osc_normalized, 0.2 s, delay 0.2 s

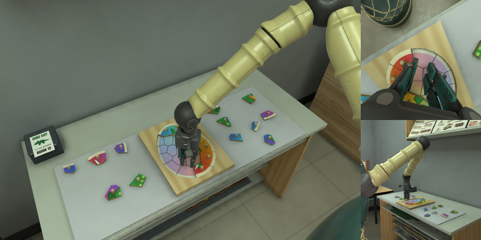R 649 -85 85, 0 0 -100, 87 49 0, 24. Camera 215 369 944, 50 -48 -72, -71 -70 -2

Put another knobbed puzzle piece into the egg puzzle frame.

[0.274, 0.193, 0.011, -0.001, -0.003, -0.347, 0.57]
